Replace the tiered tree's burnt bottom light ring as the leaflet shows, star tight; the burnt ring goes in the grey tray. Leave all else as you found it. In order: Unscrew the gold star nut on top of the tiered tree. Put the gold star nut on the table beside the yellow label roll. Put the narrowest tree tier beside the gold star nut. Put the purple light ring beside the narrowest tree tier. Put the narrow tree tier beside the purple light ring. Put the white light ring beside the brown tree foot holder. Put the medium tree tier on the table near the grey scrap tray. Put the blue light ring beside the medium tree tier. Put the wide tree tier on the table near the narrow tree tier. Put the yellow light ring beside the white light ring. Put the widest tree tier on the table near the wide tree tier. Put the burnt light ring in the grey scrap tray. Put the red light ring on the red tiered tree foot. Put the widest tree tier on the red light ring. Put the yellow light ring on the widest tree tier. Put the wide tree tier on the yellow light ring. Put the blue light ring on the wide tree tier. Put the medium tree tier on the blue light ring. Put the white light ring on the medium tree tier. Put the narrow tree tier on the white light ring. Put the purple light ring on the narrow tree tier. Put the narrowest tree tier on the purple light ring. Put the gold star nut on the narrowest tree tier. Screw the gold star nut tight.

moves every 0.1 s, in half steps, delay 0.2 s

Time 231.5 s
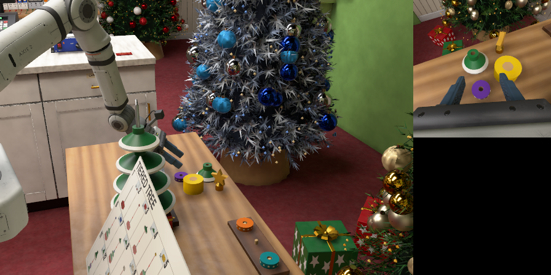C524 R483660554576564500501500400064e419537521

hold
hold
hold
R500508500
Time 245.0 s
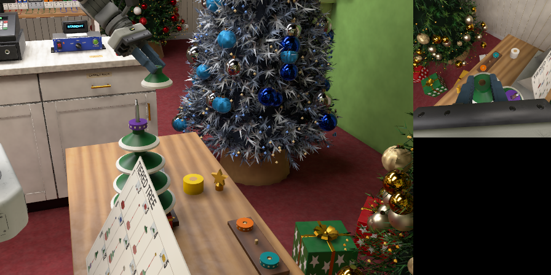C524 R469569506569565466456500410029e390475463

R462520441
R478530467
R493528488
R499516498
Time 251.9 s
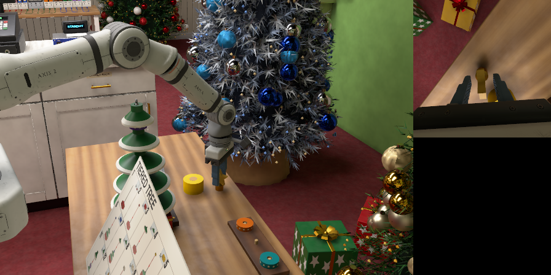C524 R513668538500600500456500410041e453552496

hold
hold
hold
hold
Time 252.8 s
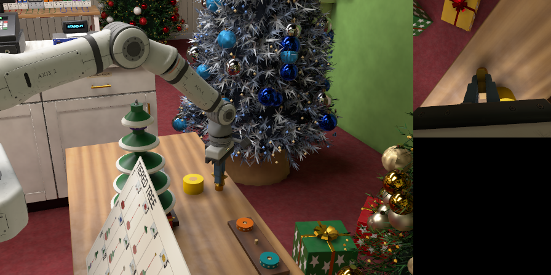C524 R513668538500600500456500410012e453552496

R494408494500498500500
R485394486500492500500
R474396476500486500500
R465398469500480500500
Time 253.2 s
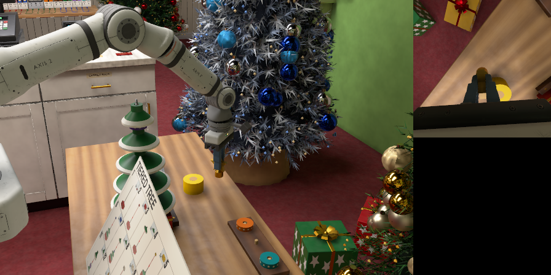C524 R512653537500600500457500410012e451542495

R461402465500478500500
R457404463499476503500
R453404460499476503500
R453406460498476501500
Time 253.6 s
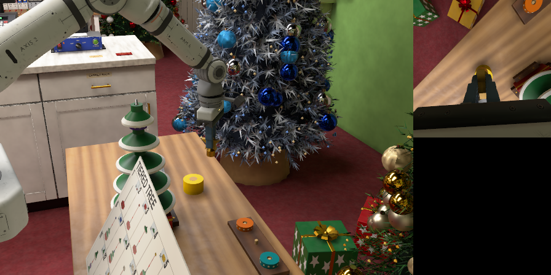C524 R503630530501600501472501404012e442516487

R453406460500476500500
R454406462500476500500
R456404461498476501500
R455404459498476501500
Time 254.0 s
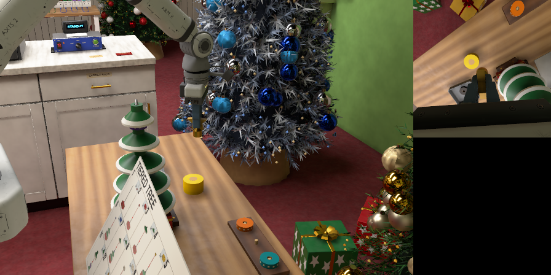C524 R493611522501600501489501401012e431499479

R453406460498476501500
R453406460500476500500
R453406460499476503500
R451410457499476503500
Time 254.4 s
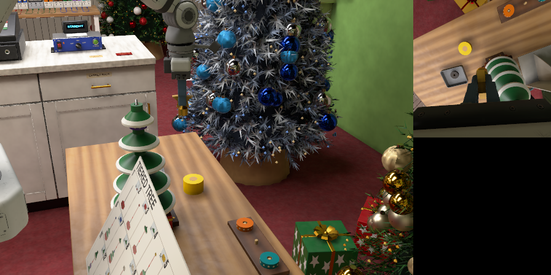C524 R483591514501600500506500400012e417485469

R447416455500476500500
R440432450500478500500
R435452446498480501500
R436480443498484501500
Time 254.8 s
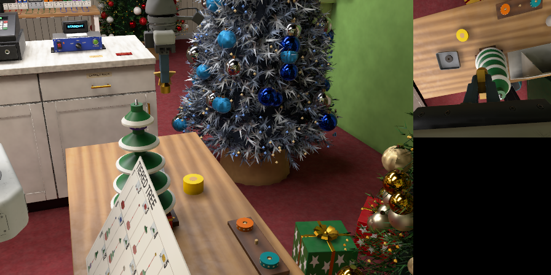C524 R474576507501600501521501402012e407478461

R439502445498488501500
R457516463
R478522483
R495518496
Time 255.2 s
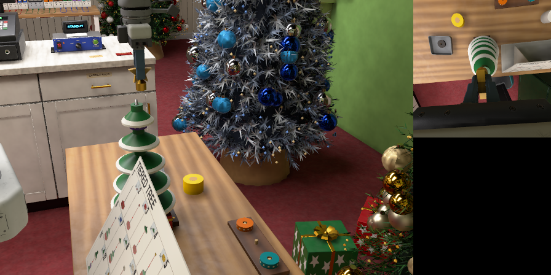C524 R460573495500600500531500405012e391472450

hold
R499500498
hold
hold
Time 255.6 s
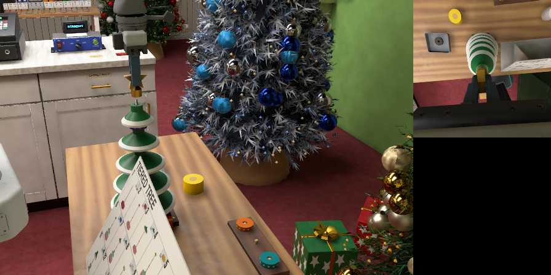C524 R459576494500600500531500405012e392472450

R500502500
R500506500
R498510501500498500500
R498512501
R499510498
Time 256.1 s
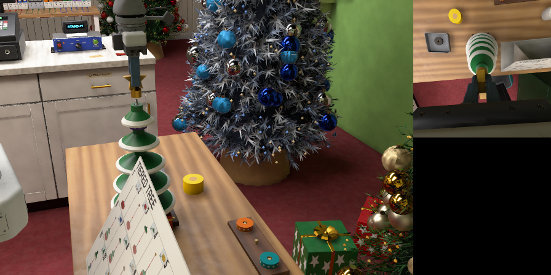C524 R459576494500600500531500405012e392472450

R499508498
hold
hold
hold
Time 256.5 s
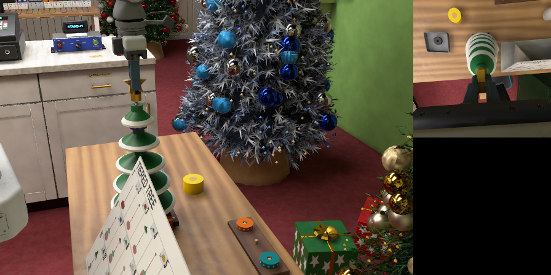C524 R459579494500600500532500405012e393472450

R500502500
R500506500
R500508500
R500508500502508499500
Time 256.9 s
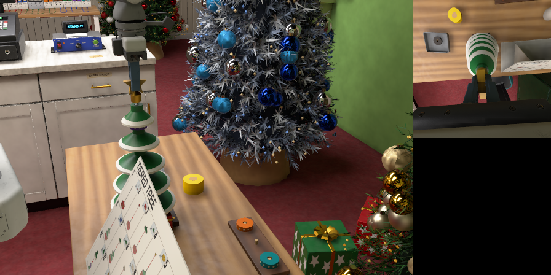C524 R458579494500600500532500405012e393473451

R500504500502546499500
R500502500500588500500
R500502500500610500500
R500502500500612500500
